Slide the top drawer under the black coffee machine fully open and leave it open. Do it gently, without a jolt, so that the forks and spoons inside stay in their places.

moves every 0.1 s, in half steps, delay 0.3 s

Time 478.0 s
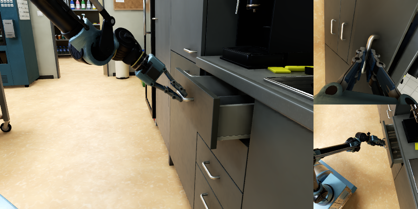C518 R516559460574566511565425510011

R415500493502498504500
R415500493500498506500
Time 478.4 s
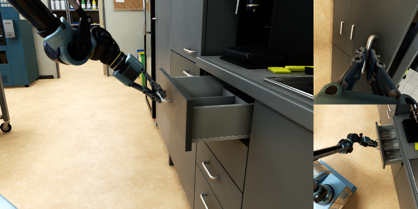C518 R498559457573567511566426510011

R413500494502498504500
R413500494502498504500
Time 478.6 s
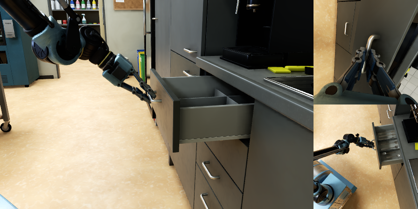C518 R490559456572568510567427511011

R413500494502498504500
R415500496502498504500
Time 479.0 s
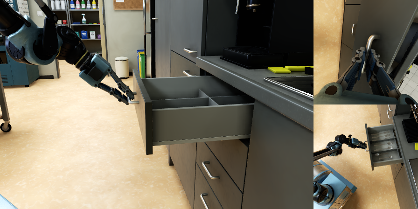C518 R472559453572569510568428511011

R426500498
R435500500502498504500
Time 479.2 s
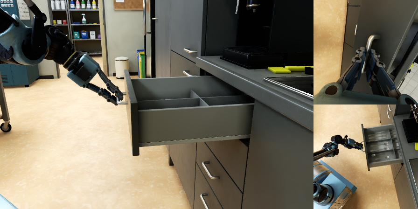C518 R464559451571570510569428511011

R445500501
R453500504
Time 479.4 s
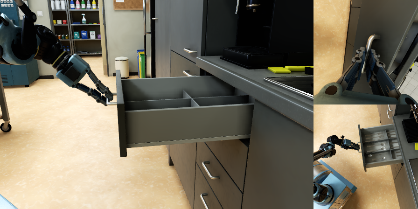C518 R456559450570570509570429511011

R463500505502498504500
R471500506
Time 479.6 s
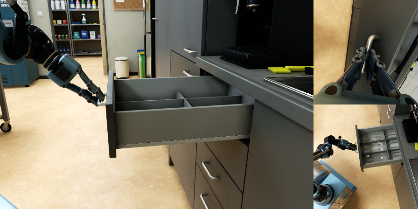C518 R450559449570571509570429511011

R475500507
R479500508
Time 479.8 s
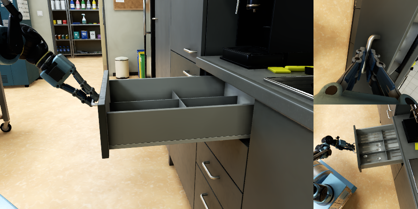C518 R446559448570571509570430511011

R482500508
R485500508
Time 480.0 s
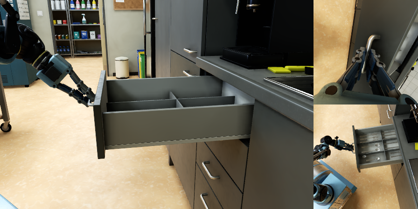C518 R443559448569571509571430511011

hold
R488500508503498503500
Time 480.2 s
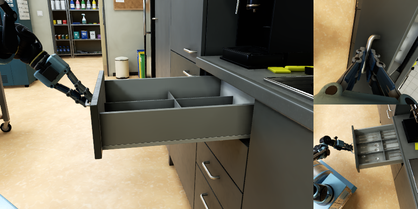C518 R442559448569572509571430511011

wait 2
R497498500500500500500
hold
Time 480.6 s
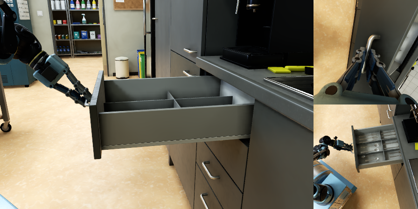C518 R442559448570571509570430511011

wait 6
R497498500500500500513
hold
hold
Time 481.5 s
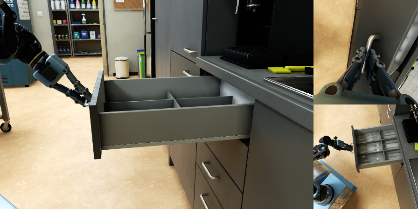C518 R442559448569571509570430511011

R499500501
hold
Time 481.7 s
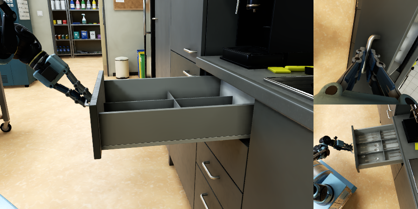C518 R442559448569571509570430511021

hold
R496498502
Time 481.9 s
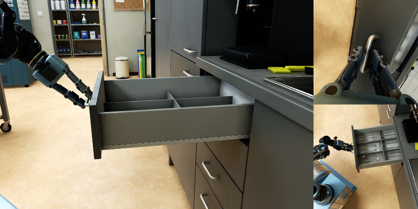C518 R441559448569571509571430511024

R485490505503498503500
R471480506503498503504
R459468501
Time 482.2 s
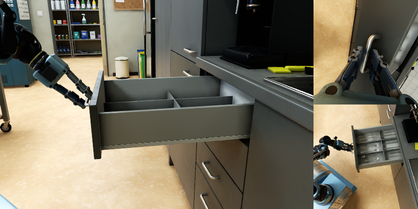C518 R442559448569571509571430511024

R453456498500500500540
R447448495500500500540
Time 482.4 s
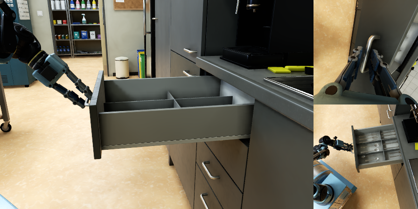C518 R440558448569572510571430511024

R446446494500498500540
R447448495500498500540
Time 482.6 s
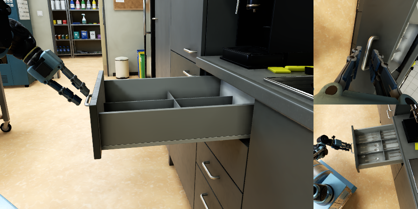C518 R436555448568572511571431511028

R452450497500500500540
R462462498500500500531
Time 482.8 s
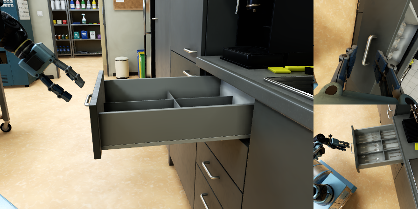C518 R431549447568572511571431511062

R474474498
R487488499
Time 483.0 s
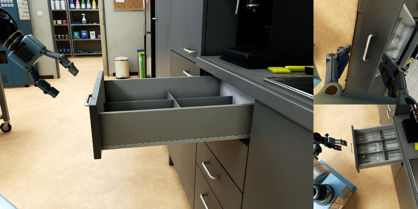C518 R425543447568572511571431511089

hold
hold
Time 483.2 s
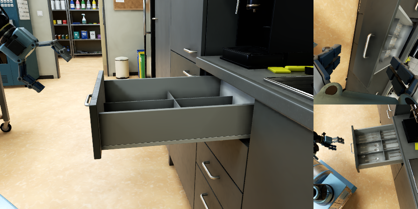C518 R421539446568572511571431511120

hold
hold
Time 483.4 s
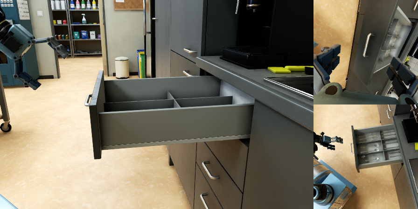C518 R419537446568572511571431511120

hold
hold
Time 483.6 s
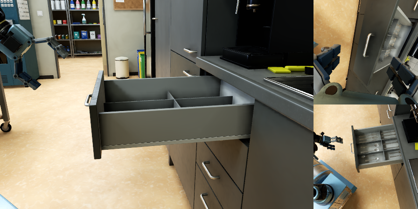C518 R419537446568572511571431511120

hold
hold
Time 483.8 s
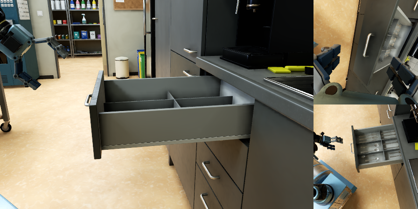C518 R419537446568572511571431511120

hold
hold
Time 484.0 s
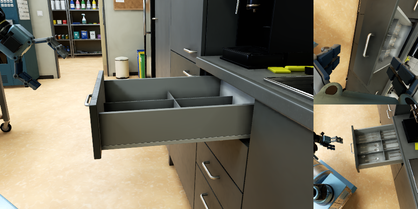C518 R419537446568572511571431511120

hold
hold
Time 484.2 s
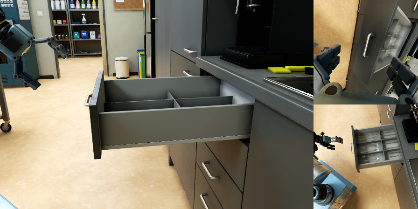C518 R419537446568572511571431511120

done
